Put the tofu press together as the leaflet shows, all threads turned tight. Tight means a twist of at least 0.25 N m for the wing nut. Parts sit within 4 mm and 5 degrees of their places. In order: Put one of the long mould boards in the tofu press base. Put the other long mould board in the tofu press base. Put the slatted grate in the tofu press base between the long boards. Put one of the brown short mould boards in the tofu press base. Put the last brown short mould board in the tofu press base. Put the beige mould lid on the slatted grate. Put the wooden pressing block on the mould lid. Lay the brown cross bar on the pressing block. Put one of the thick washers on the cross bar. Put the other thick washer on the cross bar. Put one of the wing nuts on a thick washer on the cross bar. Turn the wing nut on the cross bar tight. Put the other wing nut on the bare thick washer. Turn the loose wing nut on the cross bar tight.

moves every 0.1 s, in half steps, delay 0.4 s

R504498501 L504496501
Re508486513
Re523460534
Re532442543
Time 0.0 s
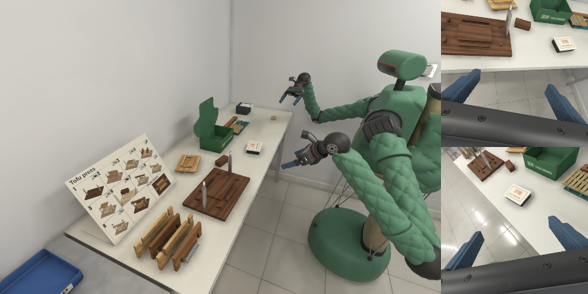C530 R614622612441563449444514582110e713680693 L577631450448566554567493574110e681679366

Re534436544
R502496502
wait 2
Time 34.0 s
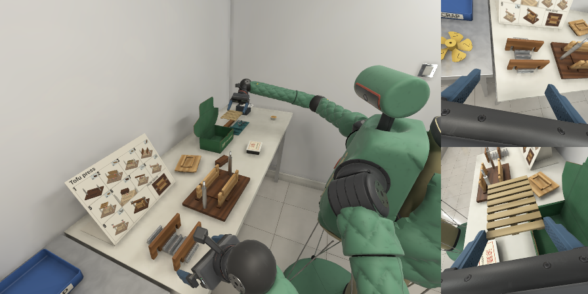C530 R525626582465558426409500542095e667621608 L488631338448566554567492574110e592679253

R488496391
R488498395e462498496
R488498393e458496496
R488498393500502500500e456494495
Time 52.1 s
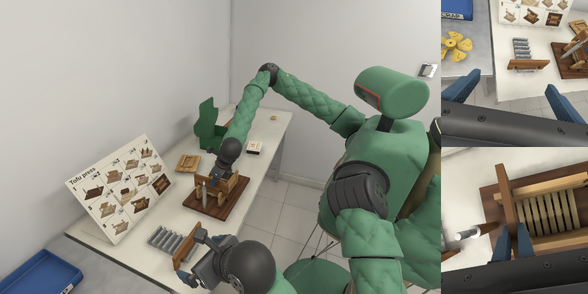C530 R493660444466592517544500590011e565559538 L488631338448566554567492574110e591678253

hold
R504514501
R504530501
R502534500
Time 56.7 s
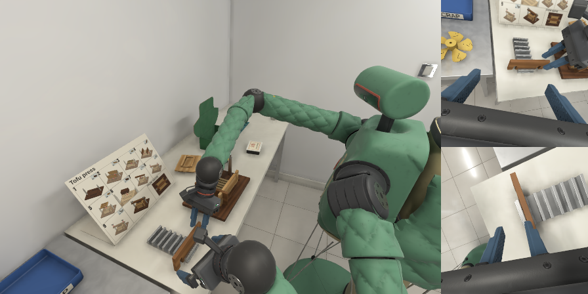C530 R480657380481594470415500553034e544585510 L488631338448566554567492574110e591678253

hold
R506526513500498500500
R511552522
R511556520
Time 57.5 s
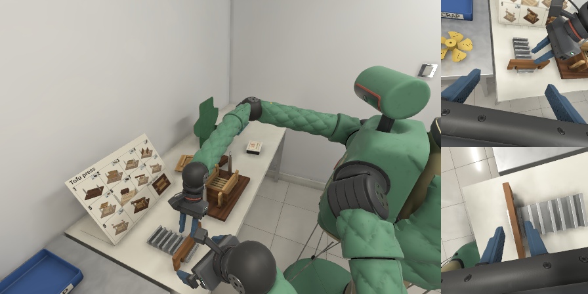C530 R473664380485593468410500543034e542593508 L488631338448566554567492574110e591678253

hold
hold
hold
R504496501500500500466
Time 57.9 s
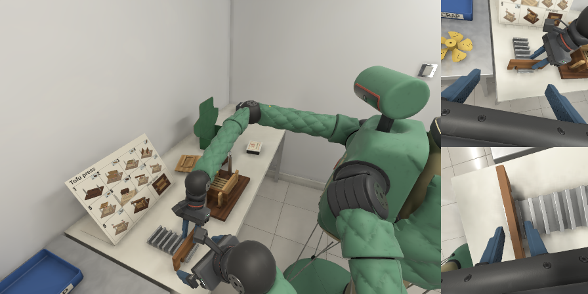C530 R474673382485593468410500543034e541598509 L488631338448566554567492574110e591678253

hold
R502498500
hold
hold
hold
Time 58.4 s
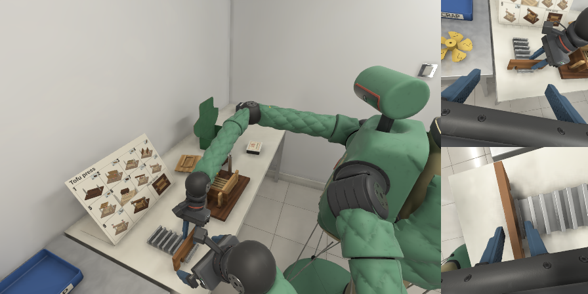C530 R474674382485593468410500543029e541599510 L488631338448566554567492574110e591678253

R502482500
R502452500
R512438504500502502500
R529442510500508500500
R551454522500516500500
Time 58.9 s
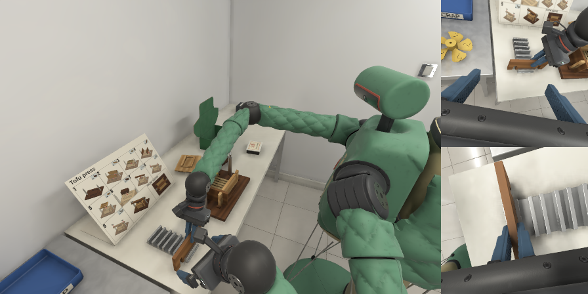C530 R474674382485593468410500543011e541599509 L488631338448566554567492574110e591678253

R572460533500526500500
R584464545500532500500e528440543
R589470552500536500500e534436546
R583476555500536500500e534442542
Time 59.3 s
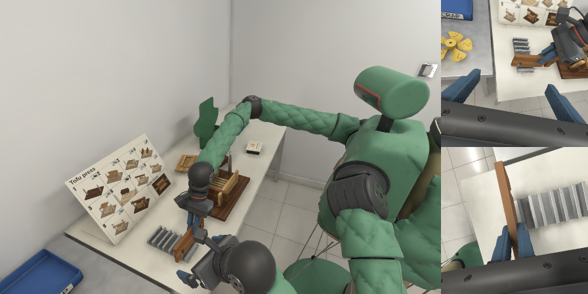C530 R478663383483593469412500547011e543592512 L488631338448566554567492574110e591678253

R576478556500536498500e533448537
R572478561500536498500e534452540
R563480566500536498500e536458542
R556482569500538500500
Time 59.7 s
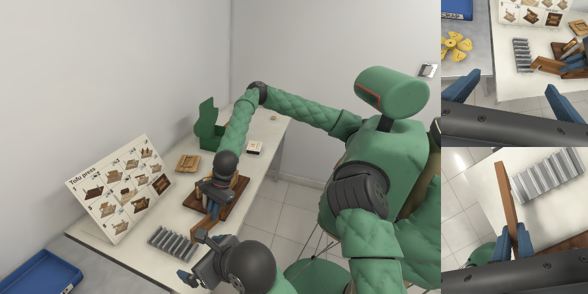C530 R495656393475593473426499567011e550578523 L488631338448566554567492574110e591678253

R550482572500538500500
R541484573500538500500
R535484578500538498500e539472538
R528484581502536498500e539474538
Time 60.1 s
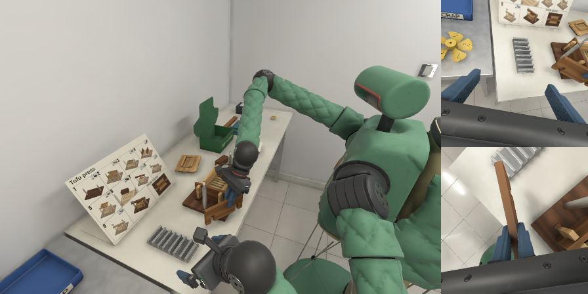C530 R510652407469593481447500585011e559566532 L488631338448566554567492574110e591678253

R520484582502536500500e541478539
R511486585500536500500e540484541
R507486590500536500500e542488543
R500486593500538500500e542490543
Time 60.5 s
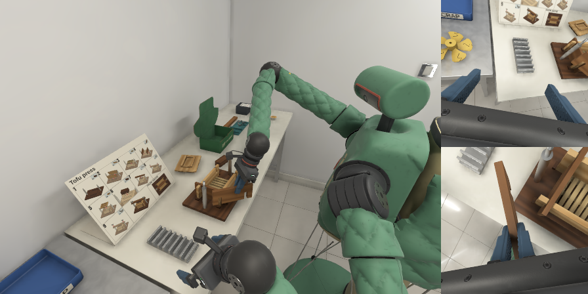C530 R518649423465593490473500596011e569558543 L488631338448566554567492574110e591678253

R494490594502538500500e540496541
R485492599502538500500e539498538
R477494598500536500500e537502536
R473498597500534500500e531506533
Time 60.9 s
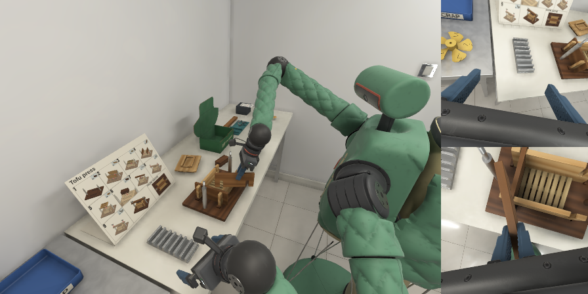C530 R520646442464593500500501600011e579554553 L488631338448566554567492574110e592678253

R469504596502534500500e524512528
R472512577502526500500e511516520
R483526546500516500500e497520510
R493524521
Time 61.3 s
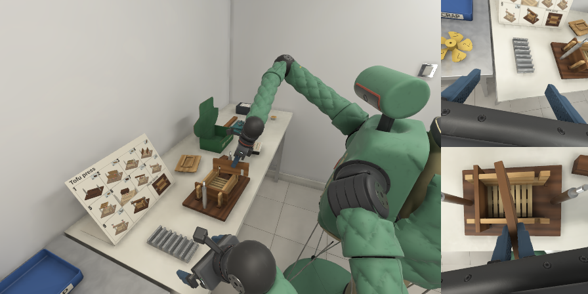C530 R516646463465593510528501596011e590553563 L488631338448566554567492574110e592678253

R501510506
hold
hold
hold
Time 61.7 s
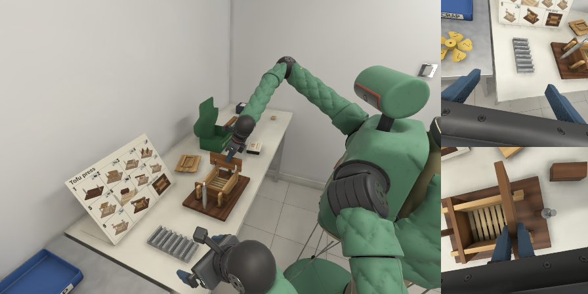C530 R511650477468594515544500590011e594556568 L488631338448566554567492574110e592678253

R502504500
R502514498
R502526498
R502536500
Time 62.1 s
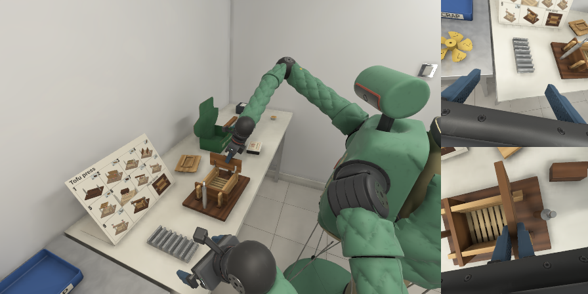C530 R511651478468593516544500590011e594556568 L488631338448566554567492574110e592678253

R504538501
R504534501
R502526500e483514491
R502516500
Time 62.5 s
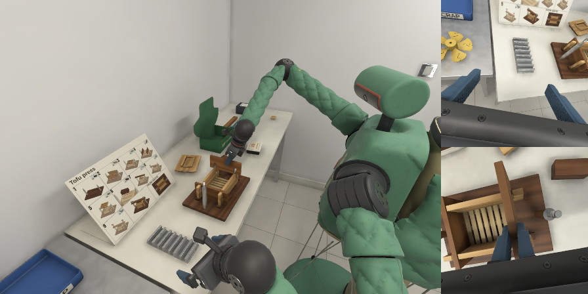C530 R510655478468593516544500590011e592558568 L488631338448566554567492574110e592678253

R504506501
R504500501
hold
hold
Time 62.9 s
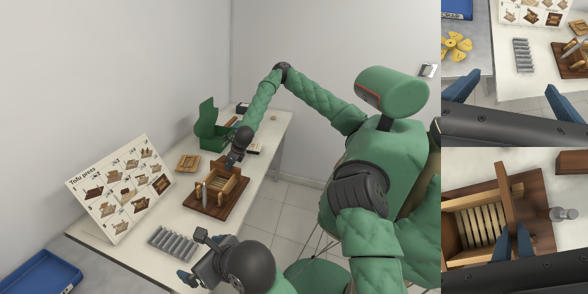C530 R510663478468593515544500590011e589563568 L488631338448566554567492574110e592678253

R502506500
R504516501
R504522503
R502524500
R502520500
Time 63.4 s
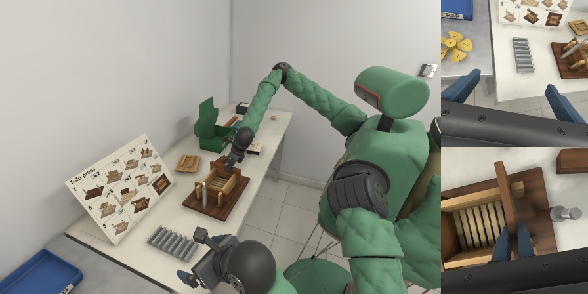C530 R511664478468593515544500590011e589563568 L488631338448566554567492574110e592679253

R504516501
R504508501
hold
hold
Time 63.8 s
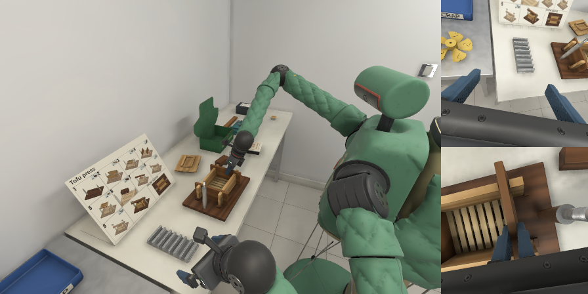C530 R511669478468593515544500590011e587566568 L488631338448566554567492574110e592678253

R502500500500502500522
hold
hold
hold
hold
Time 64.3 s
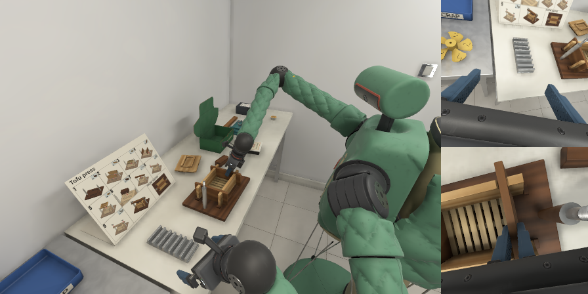C530 R511671478468593516544500590011e587568569 L488631338448566554567492574110e592679253

hold
R502466500e505480495
R502434500e515462494
R500424498e515462494
R490428497500502500500e508468489
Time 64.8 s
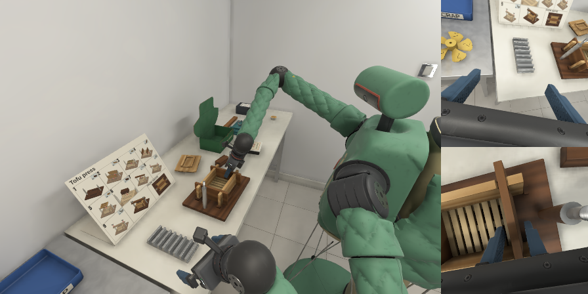C530 R511671478468593516544500590033e586568568 L488631338448566554567492574110e592678253

R469450491500510500500
R444470483500518500540
R422486478500524500540
R410494478502530500540
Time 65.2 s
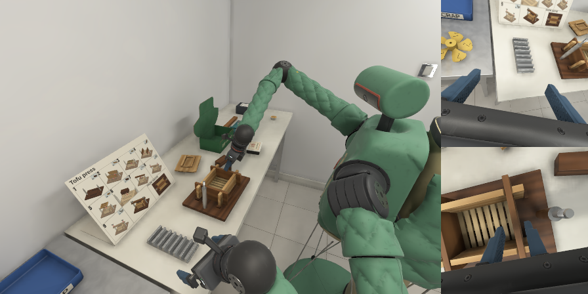C530 R510659477468593516544500590033e590561568 L488631338448566554567492574110e592678253

R409500486502534502540
R410502494500536502521e437516436
R414504505500536502500
R421506514500536502500
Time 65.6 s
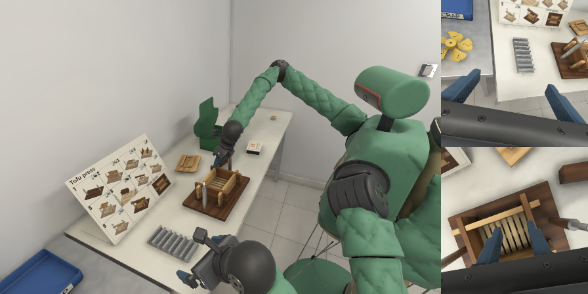C530 R496653474471594520557500582052e583559560 L487631338448566554567492574110e592678253

R431510528500536502500
R438510537502536502500
R446510546502536502500
R451512557500536500500
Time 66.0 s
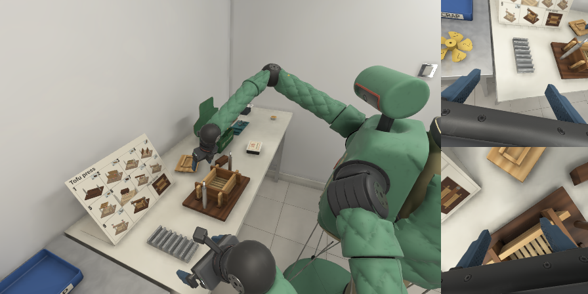C530 R476655473478593528577500564084e571561548 L488631338448566554567492574110e592678253

R459512571500536500500
R468510578502536502500
R477512587502536502500e492524501
R483512597500534502500e495524507
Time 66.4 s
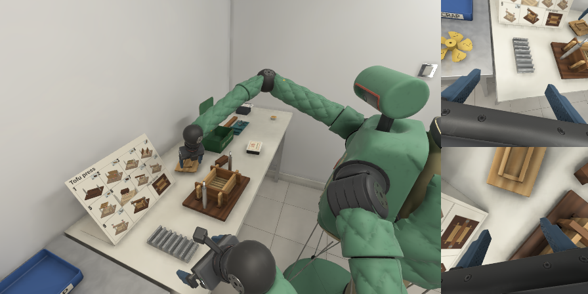C530 R463658482486593533592500540084e564567542 L488631338448566554567492574110e592678253

R491510600500532500500
R497508597502530500500
R501506585502524500500
R503504561500516502500
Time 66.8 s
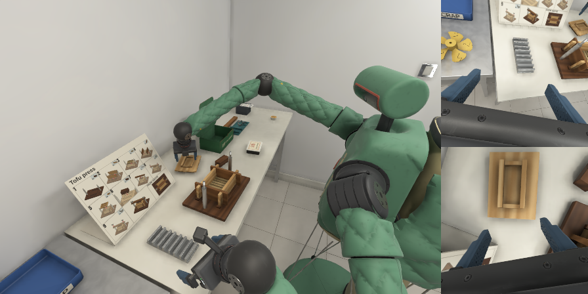C530 R455661500495593536599500514084e562572542 L488631338448566554567492574110e592678253

R504500529500510502500
hold
R502496500
hold
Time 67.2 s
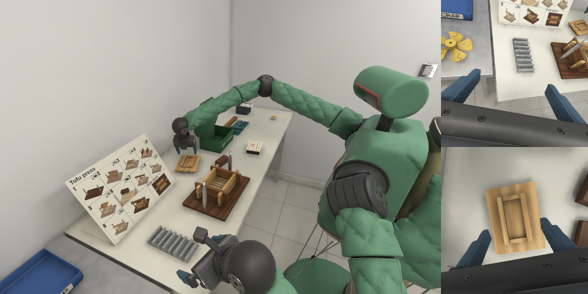C530 R454663519503593536600499494084e564575547 L488631338448566554567492574110e592679253

hold
hold
R504514501
R502534500
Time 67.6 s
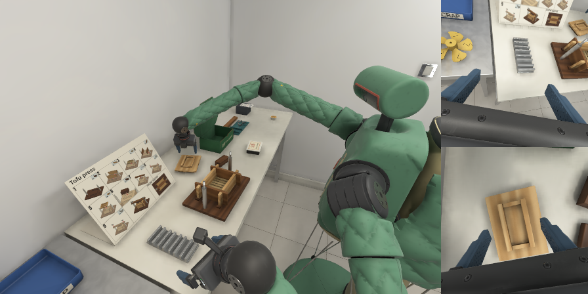C530 R454664521503593536600500491084e565576549 L488631338448566554567492574110e592679253

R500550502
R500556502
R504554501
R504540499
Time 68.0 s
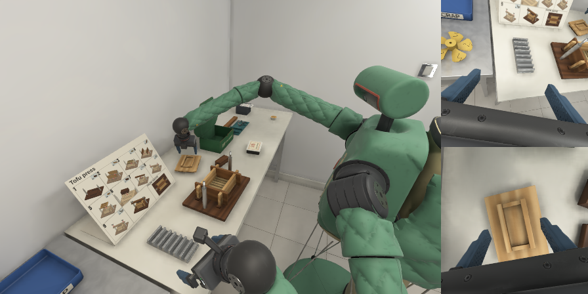C530 R455666521503593536600500491084e565577549 L488631338448566554567492574110e592679253

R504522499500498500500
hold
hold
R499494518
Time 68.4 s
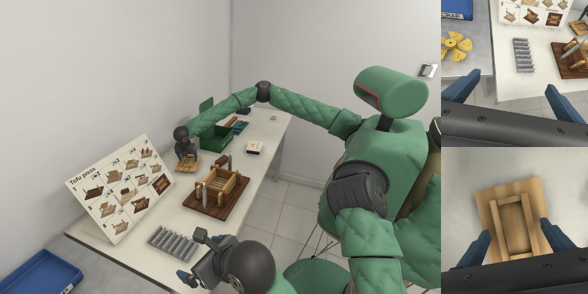C530 R454678522503593536600500490084e563583549 L488631338448566554567492574110e592679253

R497492534500498500500
R496496538
R497500530
R501498518
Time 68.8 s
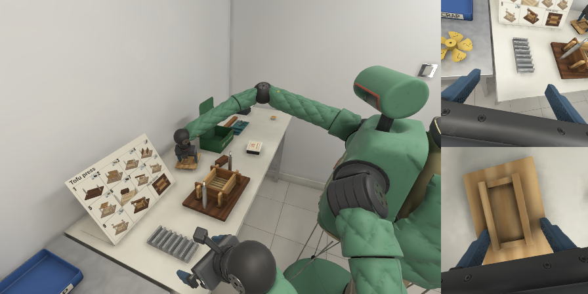C530 R454680522503593536600500491084e562585549 L488631338448566554567492574110e592679253

R503496507
hold
hold
R502498500500500500460
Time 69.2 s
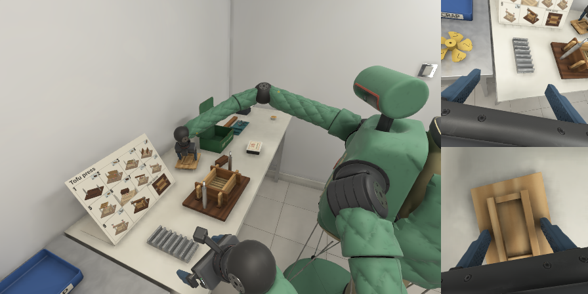C530 R453680529503593536600500492084e564586551 L488631338448566554567492574110e592679253

R502498500500500500460
R504496501500500500460
R504496501500500500460
R504492501500500500490
R504466499500498500490
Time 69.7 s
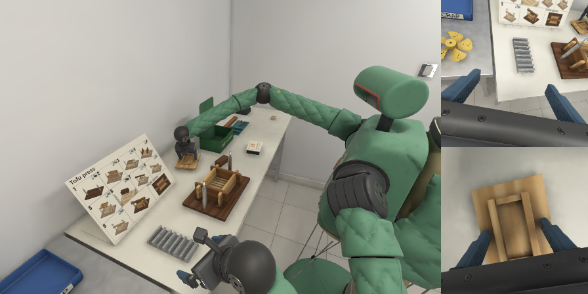C530 R453680529503593536600500492074e564586551 L488631338448566554567492574110e592679253

R505440495500494500490
R510434487500484502500
R515446480500474502500e512466502
R520456475500468500500
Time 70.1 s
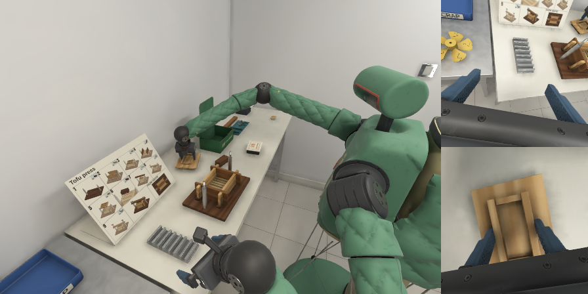C530 R453679529503593536600499492065e564586551 L488631338448566554567492574110e592679253

R523462471500464498500
R521470471500462500500
R521474471500462500500
R523474469500462500500
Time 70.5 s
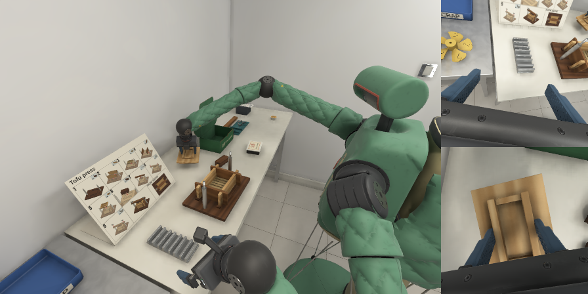C530 R455667526497593536600500507065e568578553 L488631338448566554567492574110e592679253

R523474469500464500500
R523478469500462500500
R523480469498462500500
R523482469498462500500
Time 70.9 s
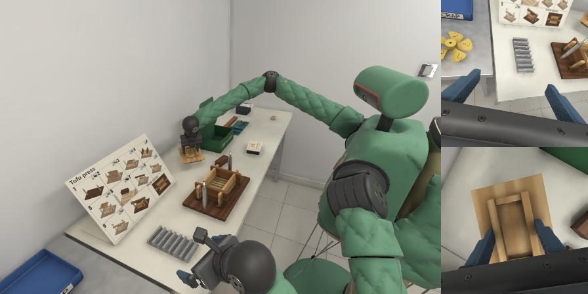C530 R459662519488593534594500535065e573572556 L488631338448566554567492574110e592679253

R523482469500462500500
R523482469500464500500e511494508
R523482467500462500500e511494508
R523482467500462500500
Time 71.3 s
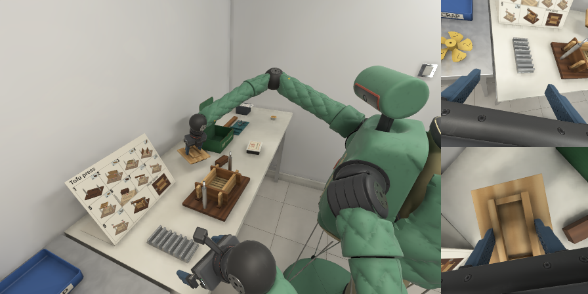C530 R464658512478593529580500561065e578569560 L488631338448566554567492574110e592679253

R523484469500462500500
R525484469498462500500
R525484467498462500500
R525486467500464500500
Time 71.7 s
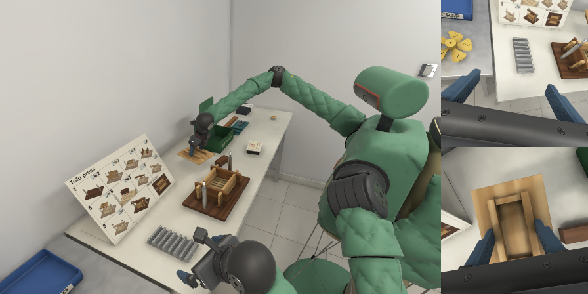C530 R468655505471593522559499581065e582566564 L488631338448566554567492574110e592679253

R523486467500464502500
R523486467500462502500e507506509
R525486467500462500500e507506509
R525484467500462500500e505510509
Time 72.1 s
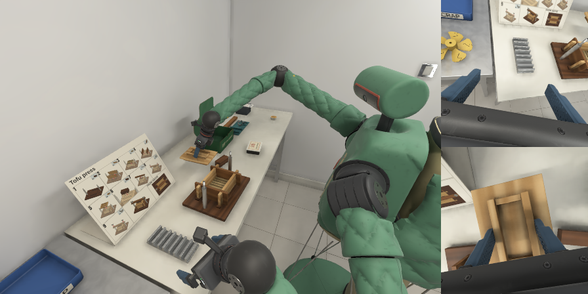C530 R473652498466593513534500594065e586567568 L488631338448566554567492574110e592679253

R527486466498462500500e503514509
R527488468498462500500
R527488470500462500500
R525488467500462500500
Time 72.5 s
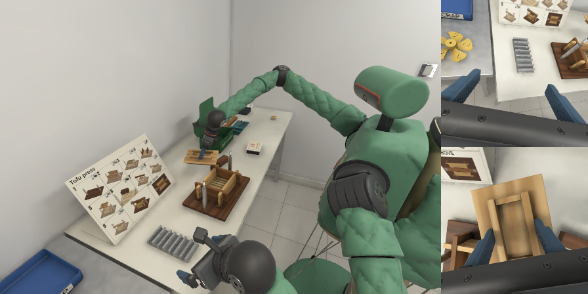C530 R478650491463593503506499600065e589567570 L488631338448566554567492574110e592679253

R525488467500462500500
R527490466500462500500
R527492468500464500500
R527492468498462500500e495518503
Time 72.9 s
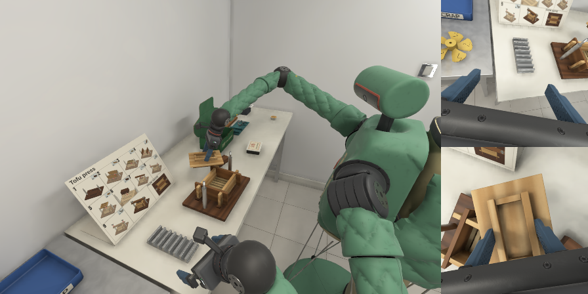C530 R483648483464593492477499597065e591569573 L488631338448566554567492574110e592679253

R527492470498462500500
R529494470500462500500
R529496468500462500500
R529498468500462500500
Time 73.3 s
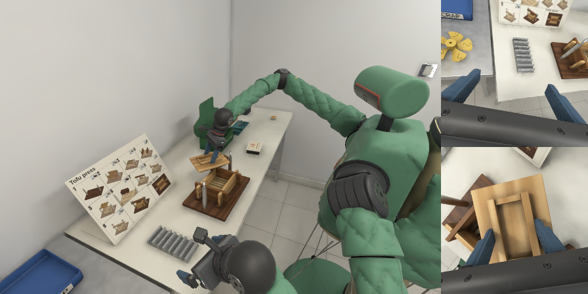C530 R488647476468593483450499587065e592573575 L488631338448566554567492574110e592679253

R527502468500462500500
R527508470498466500500
R524516473498468500500
R519526481500476500500
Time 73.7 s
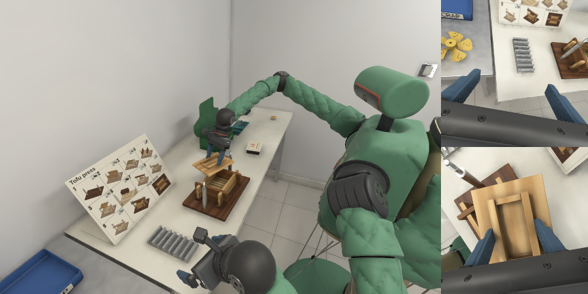C530 R494646469475593474427500569065e591576576 L488631338448566554567492574110e592679253

R514532488500484500500e483526493
R509520495e489514494
hold
hold
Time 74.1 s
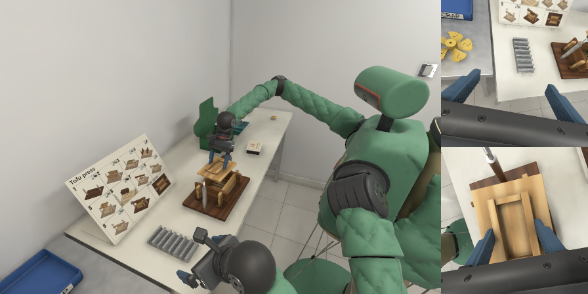C530 R498650463483593468412500548065e589582576 L488631338448566554567492574110e592679253

hold
R500504500500498500500
R500514502
R500520502
R502520502
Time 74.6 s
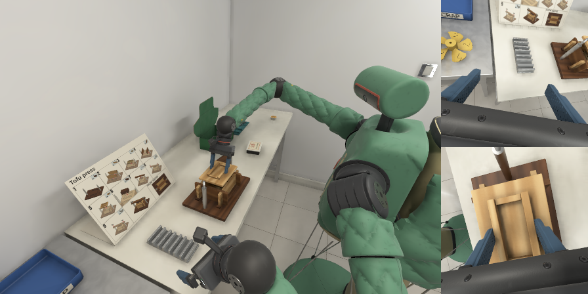C530 R499654461484593467410500544065e588585576 L488631338448566554567492574110e592679253

R504518501
R504516501
R502510500
hold
